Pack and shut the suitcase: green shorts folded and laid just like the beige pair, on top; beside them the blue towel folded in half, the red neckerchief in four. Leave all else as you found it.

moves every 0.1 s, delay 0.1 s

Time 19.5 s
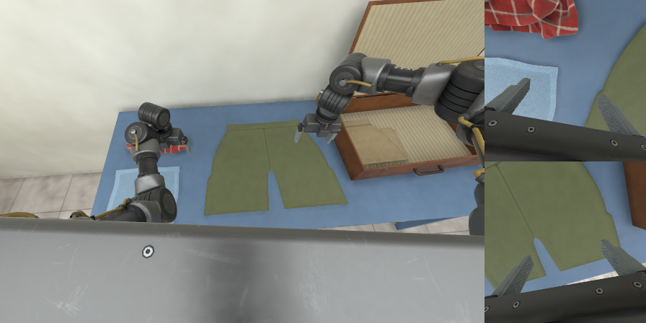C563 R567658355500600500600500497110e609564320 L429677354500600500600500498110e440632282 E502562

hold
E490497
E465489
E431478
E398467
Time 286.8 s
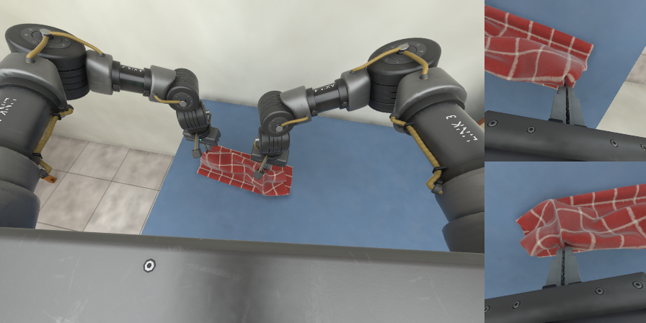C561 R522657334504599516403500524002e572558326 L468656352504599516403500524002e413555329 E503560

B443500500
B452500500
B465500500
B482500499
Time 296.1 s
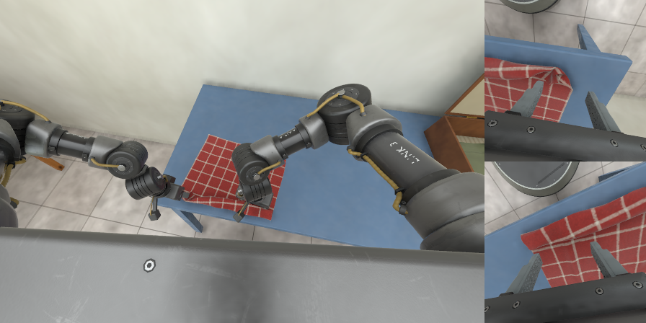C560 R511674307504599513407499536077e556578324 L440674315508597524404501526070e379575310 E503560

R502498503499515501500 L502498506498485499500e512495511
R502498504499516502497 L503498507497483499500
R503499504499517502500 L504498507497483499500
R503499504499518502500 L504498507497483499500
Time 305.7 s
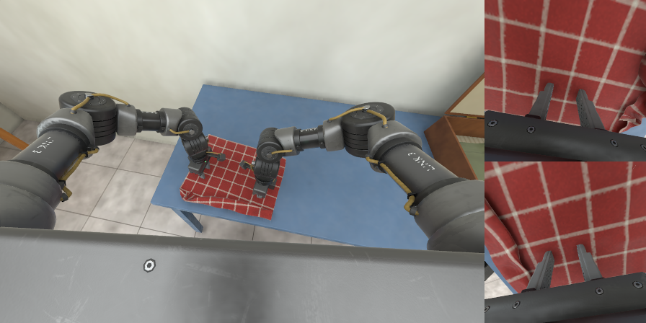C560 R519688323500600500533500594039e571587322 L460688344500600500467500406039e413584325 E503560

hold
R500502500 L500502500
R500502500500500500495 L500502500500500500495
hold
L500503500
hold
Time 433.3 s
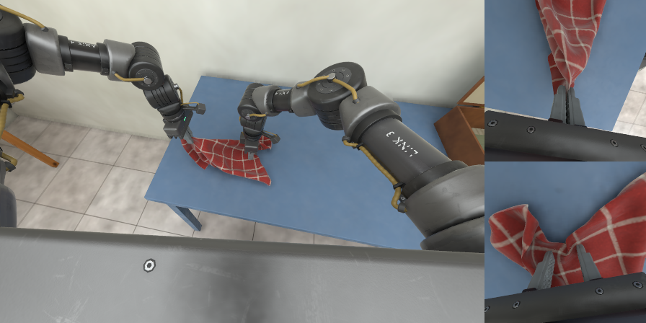C560 R509673359500600501490501401033e548568326 L454644353515599498483500401002e399543327 E503560

R500502499499500499496
hold
R500502499499500500497
hold
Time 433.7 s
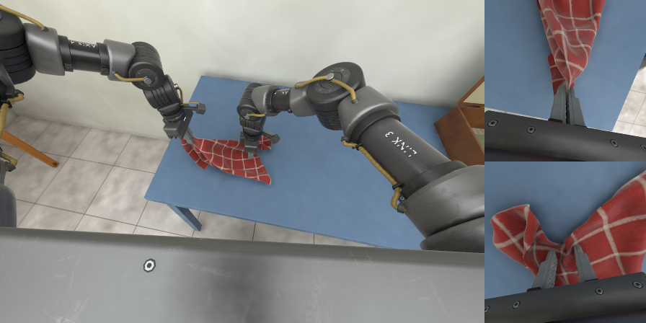C560 R509673359500600501490501401029e548568326 L454644353515599498483500401002e399543327 E503560

R501502499499500500497
hold
R500502499499500500496
hold
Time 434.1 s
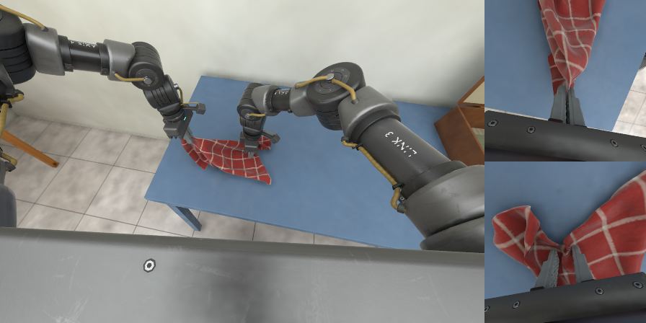C560 R509673359500600501490501401020e548568326 L454644353515599498483500401002e399543327 E503560

R501502499500500500497
hold
R501502499499500500497
hold
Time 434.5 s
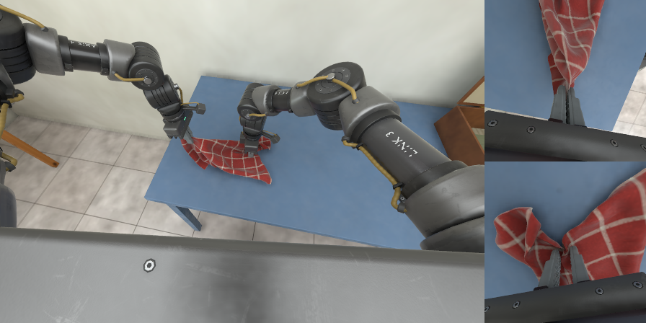C560 R509673359500600501490501401015e548568326 L454644353515599498483500401002e399543327 E503560

R500503499499500500495
hold
R500502498500500500497
hold
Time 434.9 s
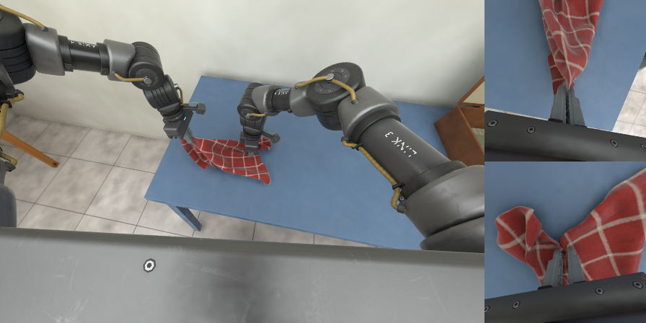C560 R509673359500600500490500401010e548568326 L454644353515599498483500401002e399543327 E503560

R501502499500501500495
hold
R501502499499500500500
hold
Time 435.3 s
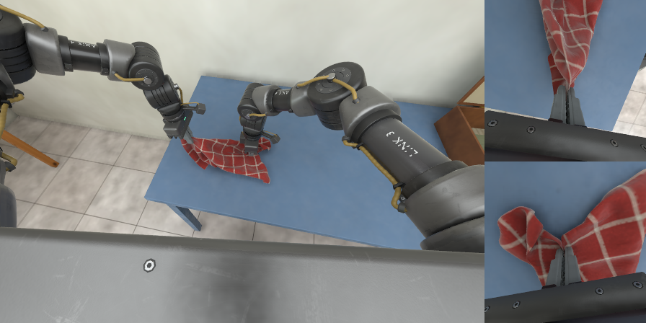C560 R509673359500600501489501401003e548568326 L454644353515599498483500401002e399543327 E503560

hold
R500503499
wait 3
R501499499
R501495499
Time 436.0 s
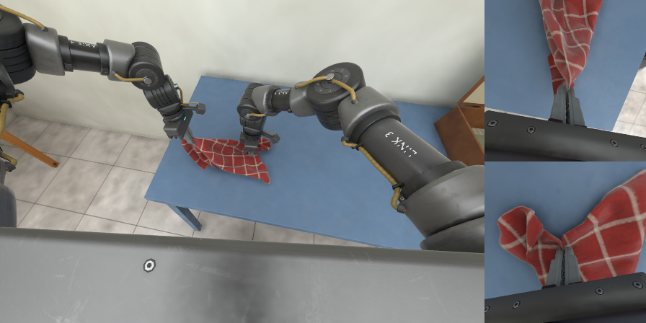C560 R509673359500600500489500401003e548568326 L454644353515599498483500401002e399543327 E503560

R501489500
R500483499 L500499500
R501478498 L501498500500500501500
R502476498 L501497500
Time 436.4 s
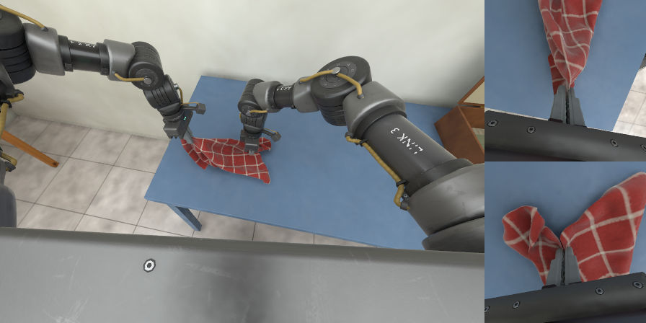C560 R509669358500600500489500401003e550565327 L454644353515599498483500401002e399543327 E503560

R503476498 L501497500500500501500
R502477497 L501497500500500501500
R503477497 L501496500
R503477497 L501495500500500501500
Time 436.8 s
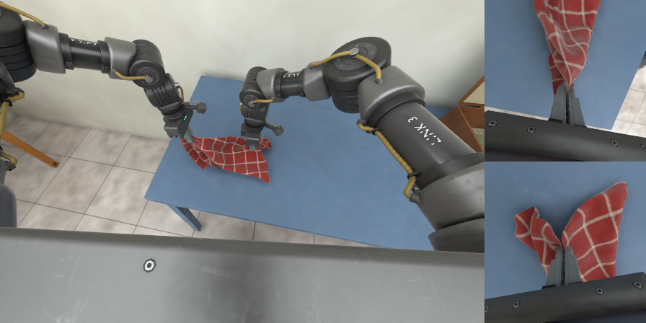C560 R510660357500600500489500401003e554557329 L454643353514599497483500401002e400542327 E503560

R503477496 L501495499
R504478495 L501495499500499502500
R504479494500499500500 L501494499501498502500
R504479492 L501493498501498502500
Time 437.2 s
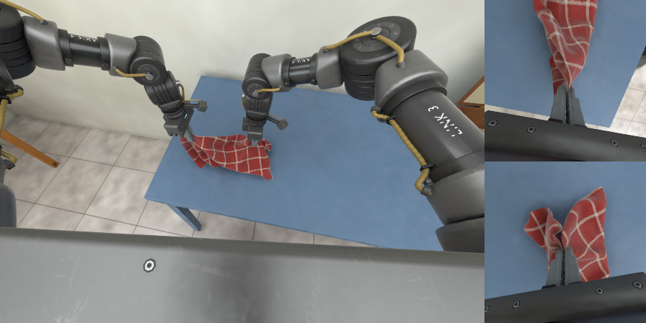C560 R511650356500600500489500401003e558550329 L455641353512599497483500401002e401540328 E503560

R506479491499498499500 L500492496500498502500
R506479490 L500490496500497501500
R507480488500498500500 L501489496500497501500
R508480487 L501489494500497502500
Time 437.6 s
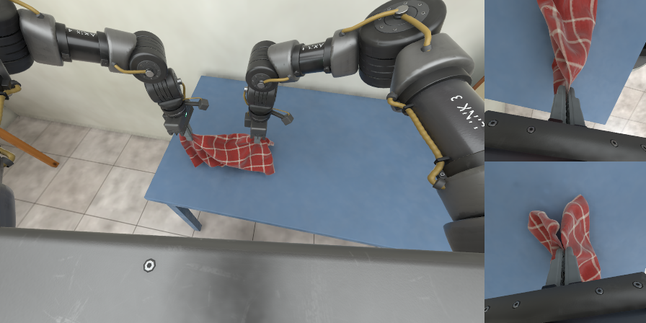C560 R514641352501600500492500400003e564542330 L455637352510600499487500401002e401537327 E503560

R508479487500499500500 L502487493500498502500
R509480488499499500500 L502486494500498502500
R509480487 L501486493500497502500
R510481488500499500500 L501486492500497501500
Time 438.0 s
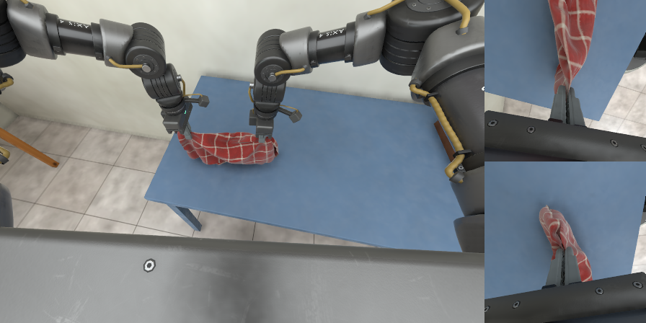C560 R517633348500600500493500400003e568537329 L455632349507600499490500401002e401534327 E503560

R511481489500498500500 L502485492500497501500
R511481490 L502485492500498502500e502485498
R512481491 L503485491500498502500
R512481492499499500500 L503484491500497502500
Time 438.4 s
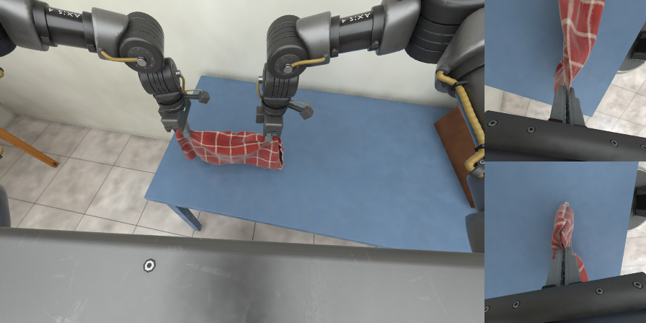C560 R521625343500600500495500400003e575531328 L456627346505600500494500400002e402530326 E503560

R513481495499497500500 L504484490500496502500
R513482496500496499500 L504484489500496502500
R514484497500496499500 L504485488500496502500
R512486498500496500500 L505486489500496502500
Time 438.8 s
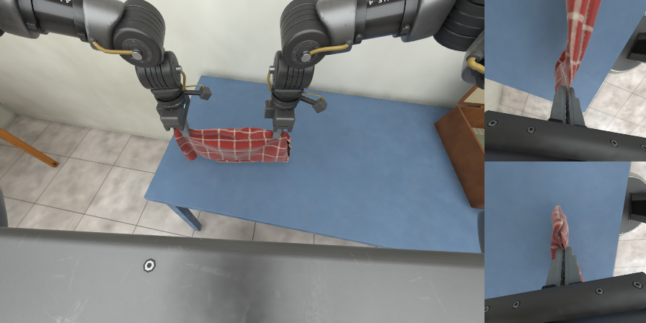C560 R527617340500600500499500400003e582524326 L458619342502600500500500400002e403523325 E503560

R510489499500497500500 L505489491
R507493500500498500500 L503492493499498501500
R504496500
L499498499
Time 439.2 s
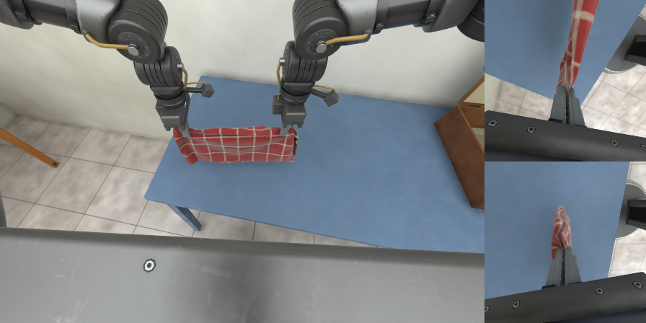C560 R530613340500600500503500400003e585522325 L459615338501600500503500400002e404521325 E503560

hold
L500500500
hold
hold
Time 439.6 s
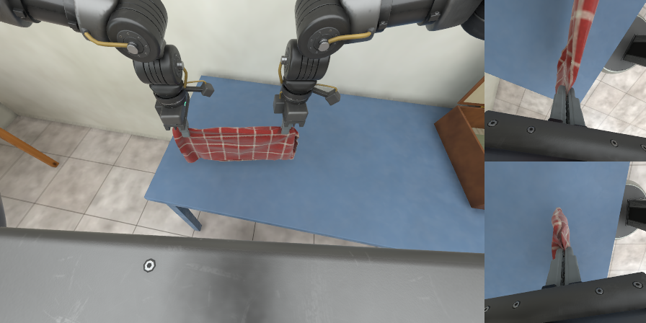C560 R531613340500600500503500400003e585522324 L459615338501600499503499400002e405521325 E503560

hold
hold
hold
hold
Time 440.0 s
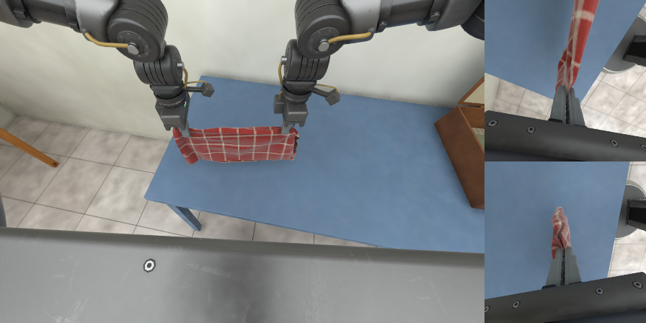C560 R531613340500600500503500400003e585522324 L459615338501600499503499400002e405521325 E503560

hold
hold
hold
hold
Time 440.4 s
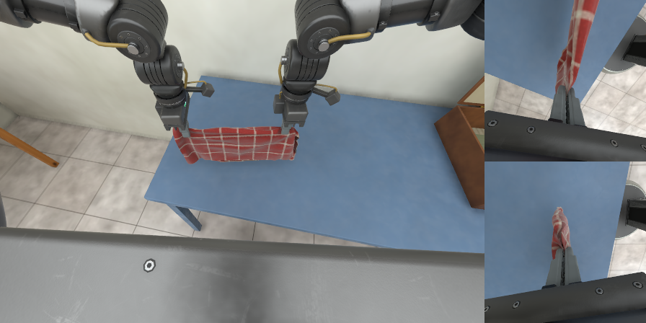C560 R531613340500600500503500400003e585522324 L459615338501600499503499400002e405521325 E503560

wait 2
R499500497500501500500 L500500502500502501500
R498501494500503500500 L499500505501504501500
R497501491500506500500 L499500508501506501500
R497501488500509500500 L499501511501508501500
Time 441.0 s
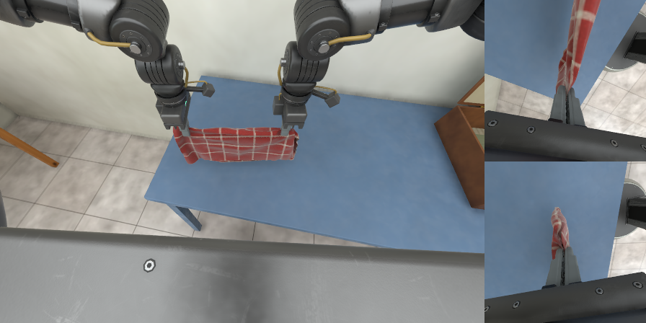C560 R530613338500600500498500400003e585522324 L459615340500600500498500400002e405521325 E503560

R495501485500511500500e497498500 L499501513501511502500
R494501484500512500500e493493499 L499502514501513503500
R493501484500513500500e490488498 L500501515501513503500
R492502483499513500500 L500501515501513502500
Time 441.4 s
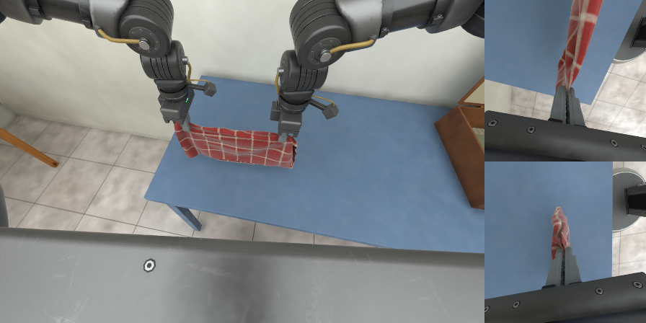C560 R528614332500600500482500402003e583520324 L459616346496600501482501402002e409520327 E503560

R491502483499513500500 L501501514501513502500
R491502484500513500500 L501502514501513502500
R492502485500512500500 L502502513501513502500e512497502
R492502485500512500500 L502502513501513502500
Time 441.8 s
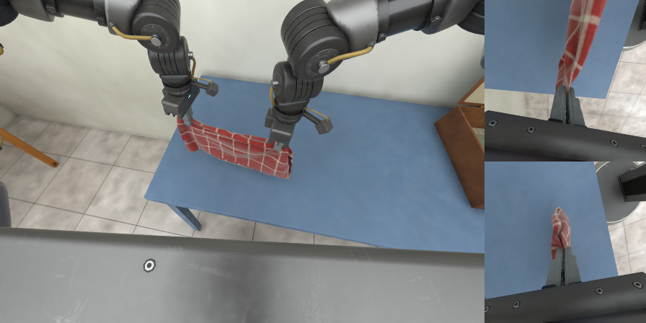C560 R524614325500600500464500407003e580520325 L459616351494600503464501407002e413520327 E503560

R491501485500513500500 L502501512501512502500
R490501485500513500500 L503501513501513502500
R490502485500513500500 L503502512501513502500
R490502485500513500500 L504502512502513502500
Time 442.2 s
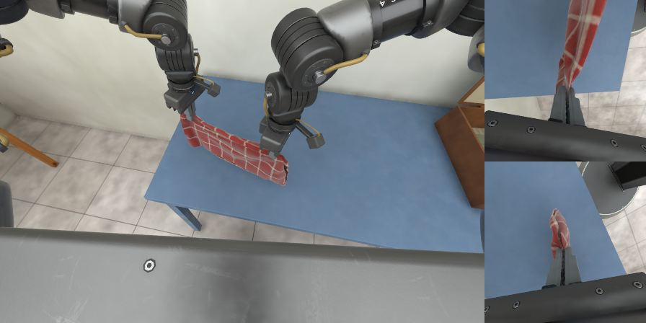C560 R521615319500600500448500415003e576521325 L460617357492600505447500415002e417519329 E503560

R489502486500513500500 L505502512502513502500
R487502486499513500500 L506501512502513502500
R486502486499513500500 L507501512502513501500
R485502487500513500500 L508501511502513501500
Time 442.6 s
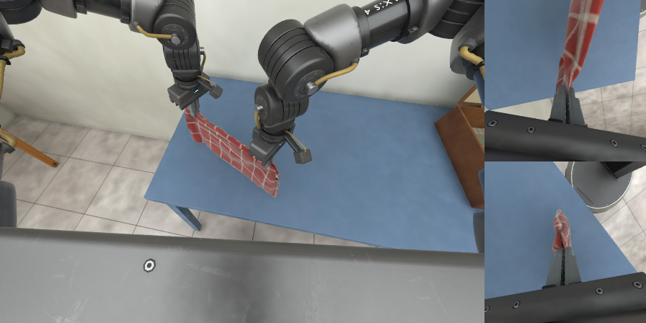C560 R516616314500600500435500424003e571522326 L462618361491599509434501425002e420520329 E503560

R484502488500513500500 L508502511502513502500
R483502488500513500500 L509502510502513502500
R483502489500513500500 L510502510502513501500
R483502489500513500500 L510501509502513501500e512498501
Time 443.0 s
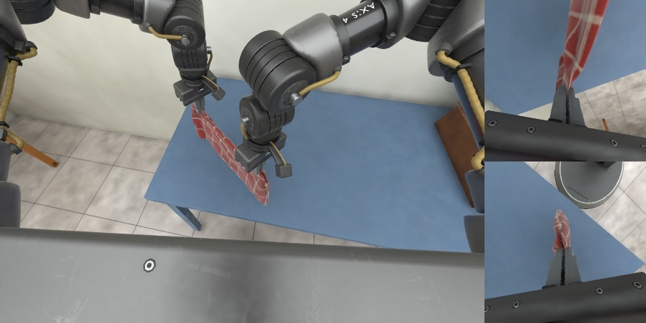C560 R510617309500600500422500438002e564523326 L466618365491599513421501438002e425520330 E503560

R482502490500513500500 L510501508502513502500e512496500
R482502491500512500500 L509501507502513501500
R483502492500513500500 L510502505501513501500
R483502493500513500500 L509502504501513501500
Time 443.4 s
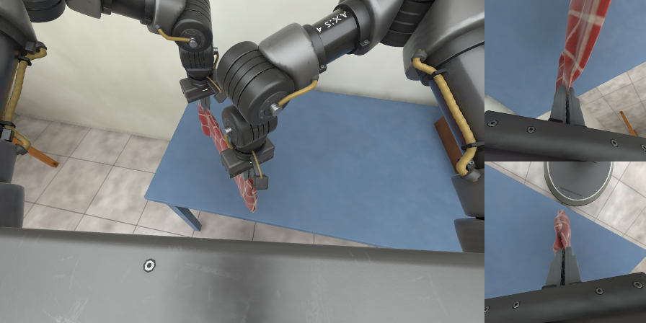C560 R502618305500600500412500453002e555525326 L470619369492598517411501454002e429519330 E503560

R483502494500513500500 L509502504502513501500
R483502494500513500500 L510501504503513500500
R482502495500513500500e482502497 L511501503502513500500
R481502495500513500500e481501496 L511501502502513500500
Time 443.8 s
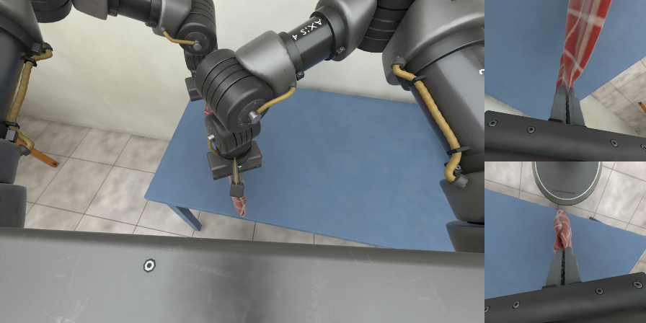C560 R495619303500600500404500471002e548526325 L474620370495598520404501471002e432520330 E503560

R481502496500513500500 L512502502502513500500
R481502496500512500500 L512502502502513500500
R481502497500513500500 L512502501502513501500
R481502498500513500500 L513501501502513500500
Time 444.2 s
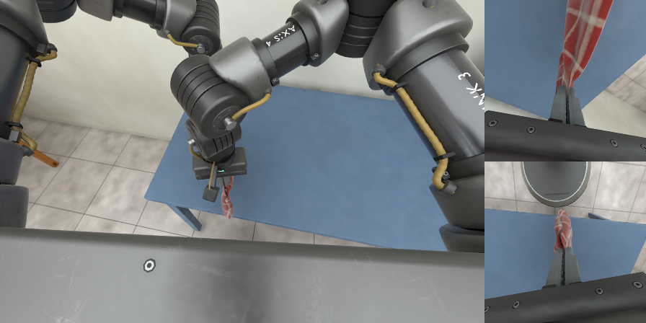C560 R488620301500600500401500488002e540527324 L478621371498597523401501489002e434520331 E503560

R480502498500513500500 L513501500502513500500
R480502499500513500500 L513502499502512500500
R481502499500512501500 L512502498502511500500
R483502500500510501500e487495494 L510501498502510500500
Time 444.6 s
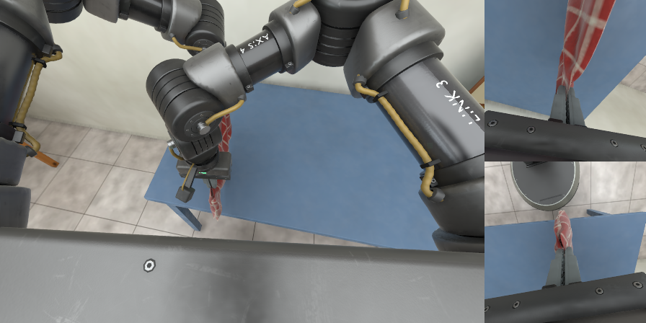C560 R479621301500600499400500509003e531530321 L484622371502596526400500509002e436520331 E503560

R488501500500507500500e488490493 L508501499502508500500
R492500500500505500500e491491494 L506500499501506500500
R496500500500503500500 L503500499
hold
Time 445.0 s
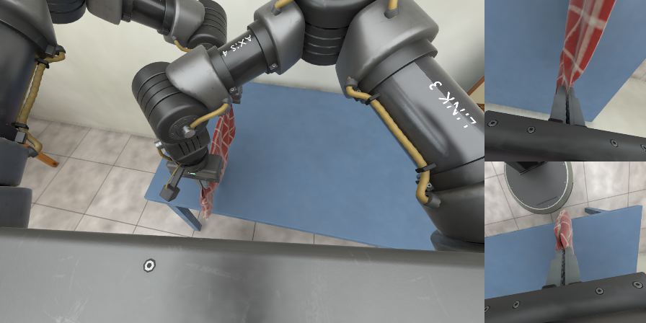C560 R475621301500600499401500517003e528527319 L487622371505596527401500517002e437520331 E503560

R500500500
hold
hold
hold
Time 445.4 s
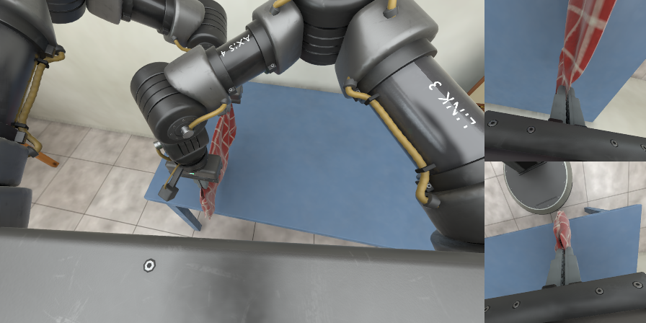C560 R475621301500600500401500517003e527527319 L487622371505596527402500517002e437520331 E503560

hold
hold
hold
hold
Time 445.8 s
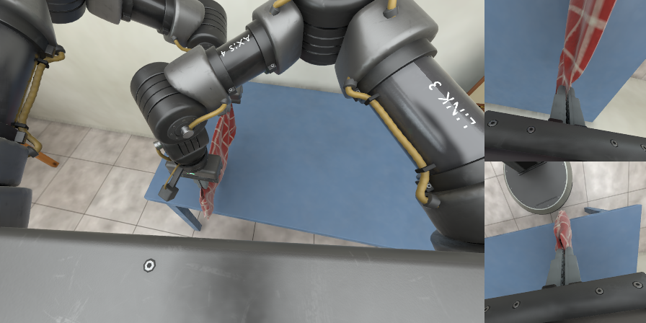C560 R475621301500600500401500517003e527527319 L487622371505596527402500517002e437520331 E503560

hold
hold
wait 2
R500502500 L500503500
R500504500 L501506500
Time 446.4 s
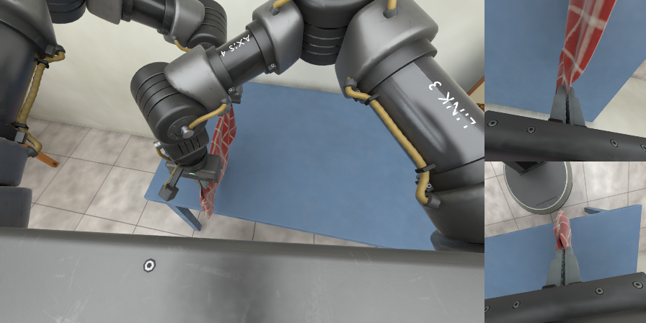C560 R475621301500600500401500517003e527527319 L487622371505596527401500517002e437520331 E503560

R500507500 L501509501
R500509500 L501511501
R500511500 L500514501e498518505
R501512499501501500500 L501515501e496520505
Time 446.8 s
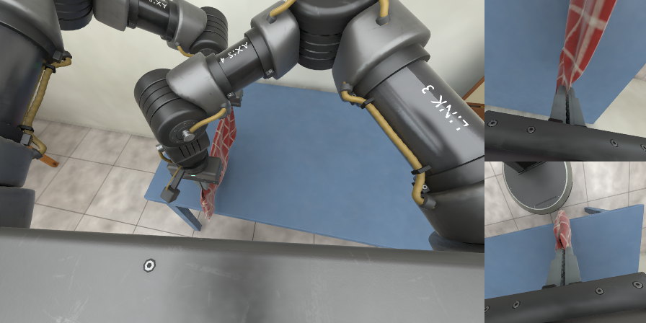C560 R474625301500600500401500517003e526530319 L487627371505596527402500517002e437525332 E503560

R501513500 L500514501501501500500e498517504
R501512499 L502513501e502514503
R505512499 L505512500
R508511498 L508511499500500500500
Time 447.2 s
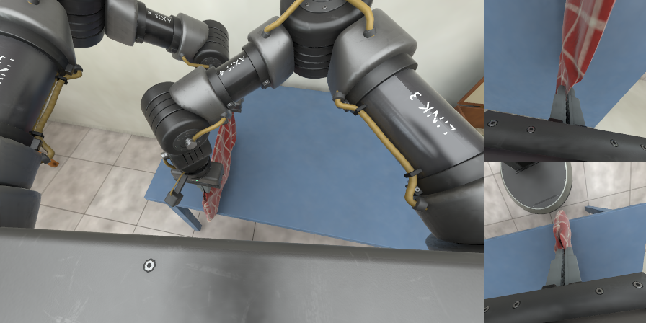C560 R476630301500600501402500518003e526533320 L488633371505596528402500518002e437531333 E503560

R512511497 L511510498
R514510497 L513510497
R514510497 L513509498
R512509497 L512509498
